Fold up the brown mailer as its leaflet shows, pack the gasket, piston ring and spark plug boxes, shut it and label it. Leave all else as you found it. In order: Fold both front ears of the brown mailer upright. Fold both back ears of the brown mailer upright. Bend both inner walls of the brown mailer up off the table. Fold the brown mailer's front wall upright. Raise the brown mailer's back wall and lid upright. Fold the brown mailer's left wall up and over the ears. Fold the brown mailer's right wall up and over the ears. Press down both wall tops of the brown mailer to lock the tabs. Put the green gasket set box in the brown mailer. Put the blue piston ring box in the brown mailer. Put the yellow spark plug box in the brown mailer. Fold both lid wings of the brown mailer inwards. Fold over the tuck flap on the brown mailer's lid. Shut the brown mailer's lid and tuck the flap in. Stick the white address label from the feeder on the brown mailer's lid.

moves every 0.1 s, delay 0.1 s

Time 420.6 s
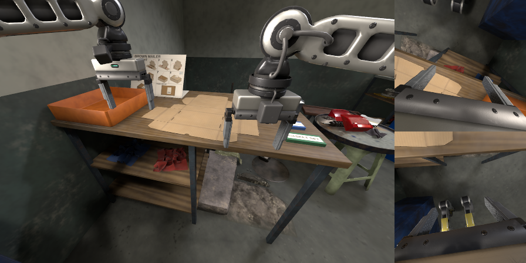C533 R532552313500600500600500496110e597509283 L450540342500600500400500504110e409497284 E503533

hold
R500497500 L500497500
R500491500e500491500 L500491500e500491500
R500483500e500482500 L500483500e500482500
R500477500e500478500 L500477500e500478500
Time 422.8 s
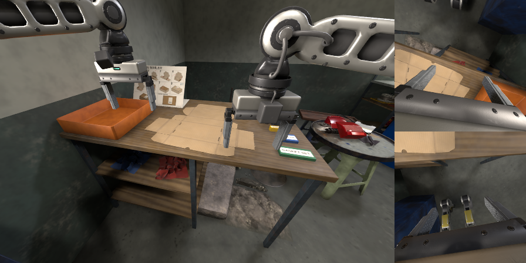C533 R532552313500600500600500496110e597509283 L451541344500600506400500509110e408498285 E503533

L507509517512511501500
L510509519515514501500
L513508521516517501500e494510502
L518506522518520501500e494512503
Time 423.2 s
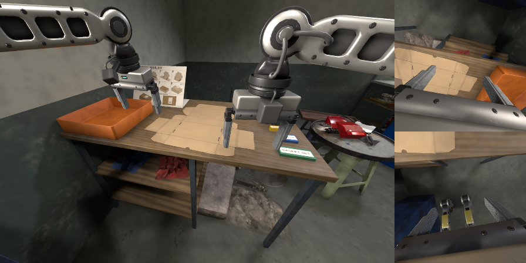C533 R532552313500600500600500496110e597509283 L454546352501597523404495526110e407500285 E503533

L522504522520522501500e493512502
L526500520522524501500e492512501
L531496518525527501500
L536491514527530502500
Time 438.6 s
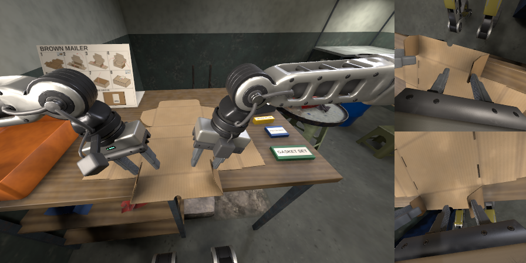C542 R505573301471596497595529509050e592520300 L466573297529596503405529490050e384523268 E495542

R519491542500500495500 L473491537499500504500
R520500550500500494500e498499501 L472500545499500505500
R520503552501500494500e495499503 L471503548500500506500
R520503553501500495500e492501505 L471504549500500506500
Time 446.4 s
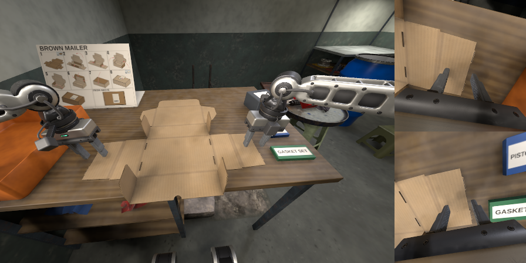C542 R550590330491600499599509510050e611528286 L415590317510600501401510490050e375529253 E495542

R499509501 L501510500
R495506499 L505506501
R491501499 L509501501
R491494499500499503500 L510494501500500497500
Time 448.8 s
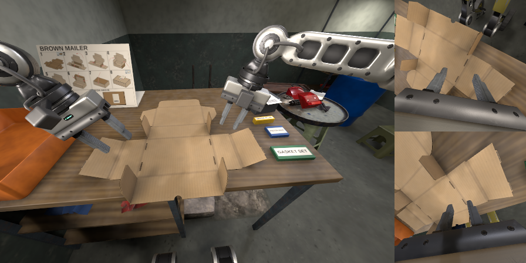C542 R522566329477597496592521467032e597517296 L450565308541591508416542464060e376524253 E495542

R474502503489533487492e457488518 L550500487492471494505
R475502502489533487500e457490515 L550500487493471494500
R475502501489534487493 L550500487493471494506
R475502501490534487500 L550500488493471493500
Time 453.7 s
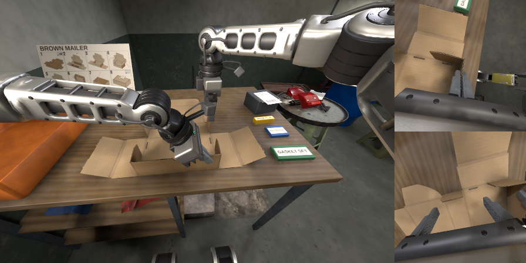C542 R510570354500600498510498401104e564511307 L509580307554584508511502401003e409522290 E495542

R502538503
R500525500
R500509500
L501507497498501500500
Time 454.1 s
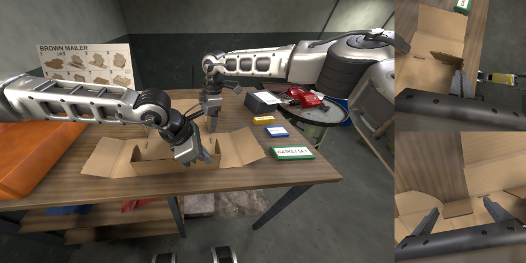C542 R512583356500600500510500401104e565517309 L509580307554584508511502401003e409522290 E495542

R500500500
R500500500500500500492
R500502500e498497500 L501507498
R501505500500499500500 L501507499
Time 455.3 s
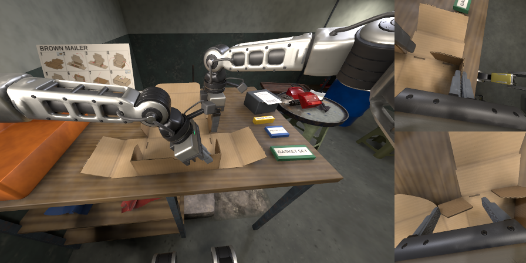C542 R513577349500600503511503401097e570512307 L509580307554584506511500401002e409523290 E495542

R503493473
R503496471497500499479
R503500471
R504505473497500499485
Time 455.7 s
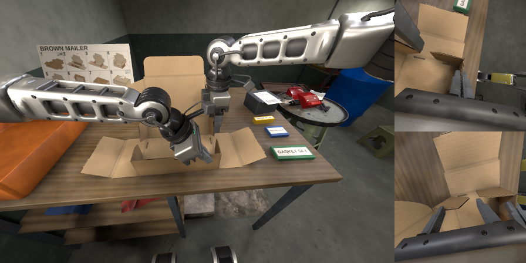C542 R514573339500600502511502401073e576508304 L509580308554584506511500401002e409523291 E495542

R503508476
R502511481
R502512488e504501499
R502512494e502501500
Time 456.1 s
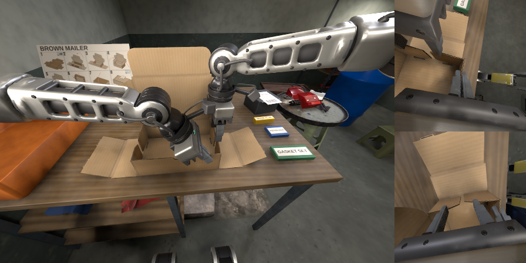C542 R515576330500600501511501401058e580507302 L509580308554584506511500401002e409523291 E495542

R501510497
hold
hold
L500507501500500500522
hold
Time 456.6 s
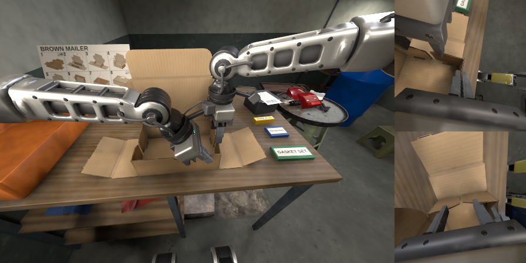C542 R515576329500600501511501401057e580507302 L509580308554584506511500401002e409523291 E495542

hold
hold
L495489499
L486469499
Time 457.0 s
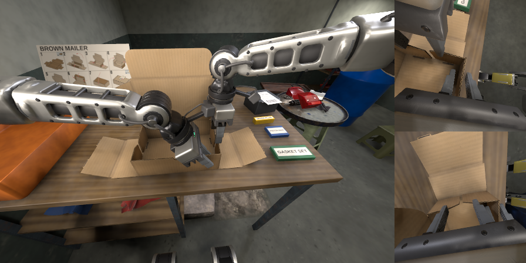C542 R515576329500600501511501401057e580507302 L509582308554584506511500401024e409524291 E495542

L476460499
L468467499e473486478
L461479499
L453490500
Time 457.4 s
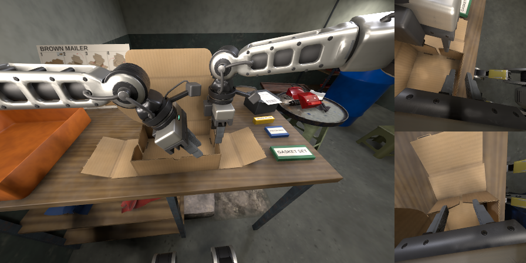C542 R515576329500600501511501401057e580507302 L499568307554584506511501401024e400518283 E495542

L448497500
L447500500
L447501500
L447500500
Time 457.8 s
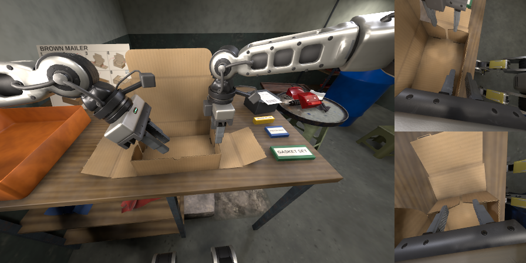C542 R515576329500600501511501401057e580507302 L477565307555584507511501401024e384522268 E495542

L449500501
L452501501
L456501500501507502497e489503473
L460502498505519504500
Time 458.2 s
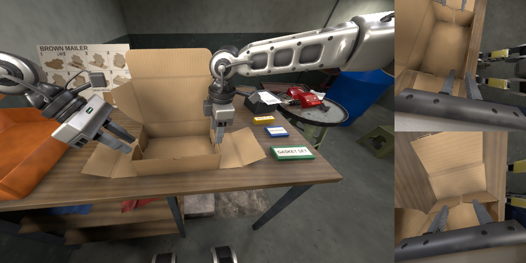C542 R515576329500600501511501401057e580507302 L454565306555583506511501401024e375527251 E495542

L464504497509528505496
L467506496511532505500
L469506497511534505495
L470506497511535506500
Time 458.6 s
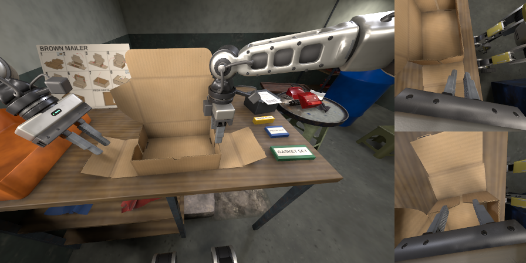C542 R515576329500600501511501401057e580507302 L438566304550587497473512404017e373528245 E495542

L470506497511535506497
L470505497511534506500
L470506497512534505500
L470508498512534505500e499497493
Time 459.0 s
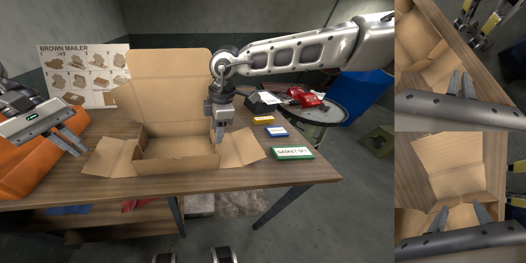C542 R515576329500600501511501401057e580507302 L424568303538592489428522434009e373529244 E495542

L472512499510532505491e498499493
L478518499509527505500
L486529499506519503500
L494539500
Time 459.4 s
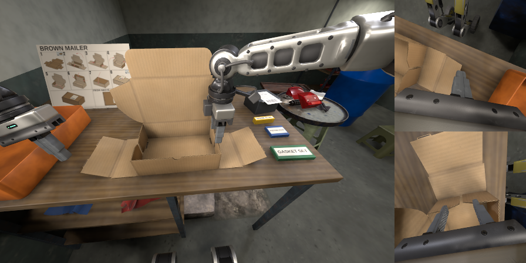C542 R515576329500600501511501401057e580507302 L412573301526596489405523479000e372529241 E495542

L498535501501502501500
L500517500
L500503500
hold
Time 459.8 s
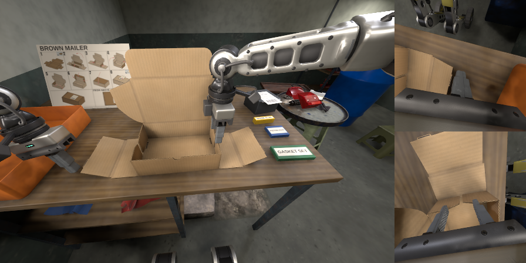C542 R515576329500600501511501401057e580507302 L411586301524597489403522487000e372532240 E495542

hold
L504505501500499498500
L509509502499499497500
L513501502498500498500
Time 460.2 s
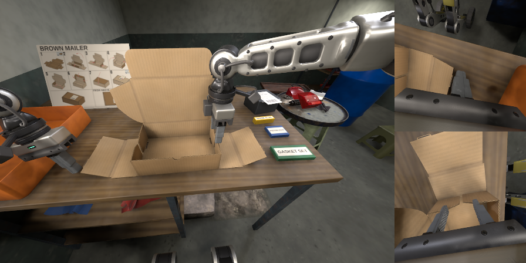C542 R515576329500600501511501401057e580507302 L412588301526596489404524486000e372532240 E495542

L516489502496500498500
L520484502496500498500
L523485502495500499500
L522486502495500500500
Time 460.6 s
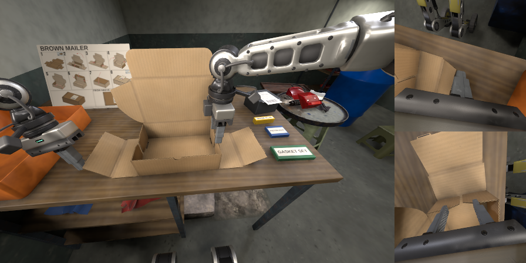C542 R515576329500600501511501401057e580507302 L418583302528595484405525484000e373531245 E495542

L522487503496500499500
L522488503496500499500e507494518
L521488503496500499514e507494517
L518488502496499496500e505495511
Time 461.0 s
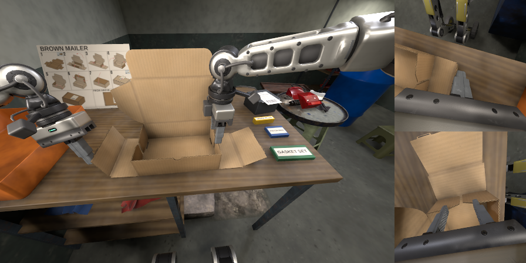C542 R515576329500600501511501401057e580507302 L428577303528593478405525483000e375530252 E495542

L515488502496498493532
L512489501497497489500
L512491501498495486515
L518497501497495487500
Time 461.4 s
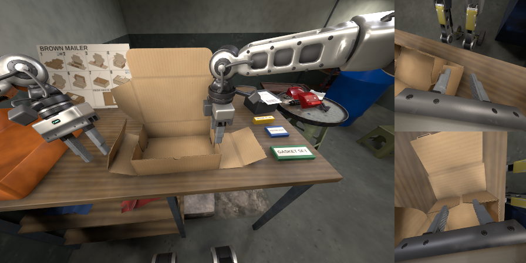C542 R515576329500600501511501401057e580507302 L434572303541588474409536478057e376528255 E495542

L527502501496497491507
L531504502496498495500
L532504502496499496500
L531505502495500498500
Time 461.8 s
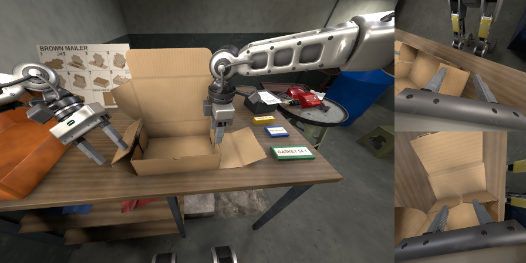C542 R515576329500600501511501401057e580507302 L445572304552580472415545472065e378531258 E495542

L529506502493500500497
Re500505502 L525507502493501502500e515499524
L518508502494503505492e517496524
L509511503496506510500
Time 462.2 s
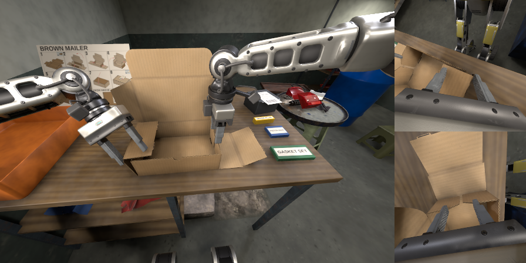C542 R515576329500600501511501401057e580507302 L457575305551578464415542469054e383532268 E495542

L501514504498508515492
L497514504498509517500
L497514503498509516487
L495512502499509516500
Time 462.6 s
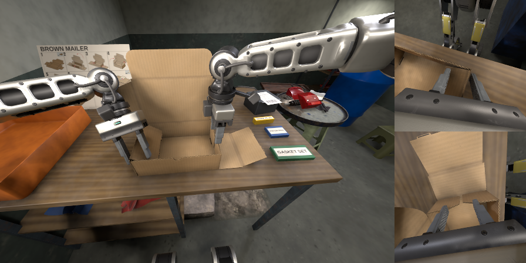C542 R515576329500600501511501401057e580507302 L458580306528585455404520478035e391530278 E495542

L495512503499508516490
L492510502499506511490
L490509501500503506490
L491508500500501503476
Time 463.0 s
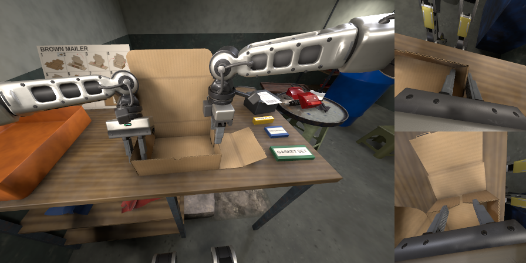C542 R515576329500600501511501401058e580507302 L455583307507587451401502489019e399528285 E495542

hold
L497503501
hold
hold
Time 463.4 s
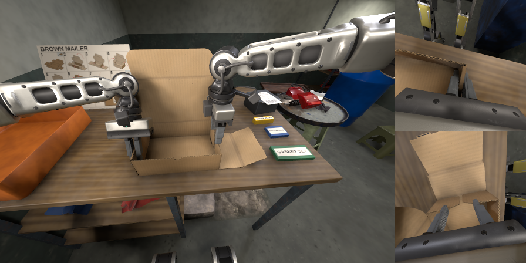C542 R515576329500600501511501401058e580507302 L454584306506587451401501489009e399528284 E495542

hold
hold
hold
hold
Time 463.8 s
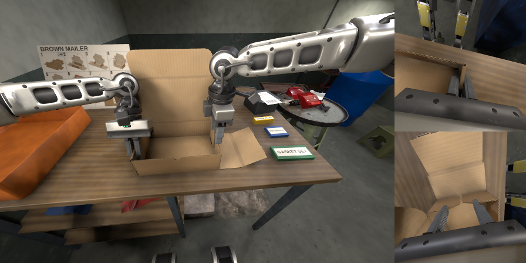C542 R515576329500600501511501401058e580507302 L454584306505587451401500490008e399528285 E495542

hold
hold
hold
R499510499
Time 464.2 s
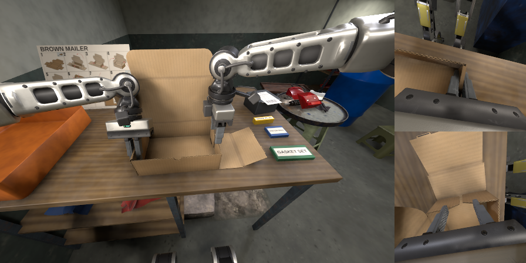C542 R515576329500600501511501401058e580507302 L454584306505587451401500490008e399528285 E495542

R497510498
R496510498
R496508498
R498497497
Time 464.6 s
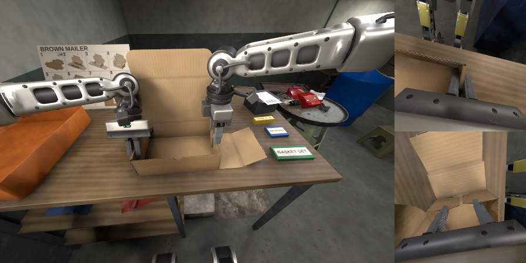C542 R514576329500600501511501401058e579507303 L454584306505587451401500490008e399528285 E495542

R503485496499498501492
R514479495501488503500
R525484493501476504489
R532493493501469506500e539507481
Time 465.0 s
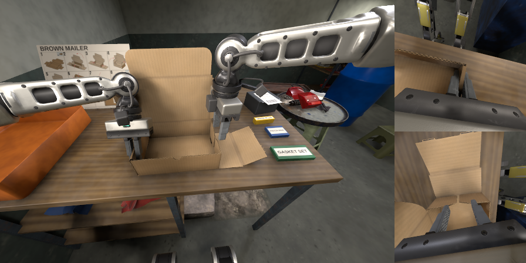C542 R518570326498600501524501403039e583506300 L454584306505587451401500489008e399528284 E495542

R536499492500465507490e542511477
R537502491500464507500
R537502492501464506489
R537502492501464506500
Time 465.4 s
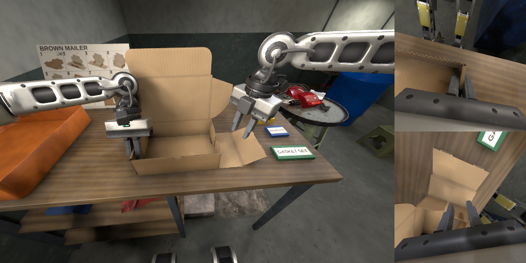C542 R534569323487599498570507428019e602510291 L454584306505587451401500489008e399528284 E495542

R537502491501463506491
R537502490501463506500
R536504491500464506491
R531511492500468506500
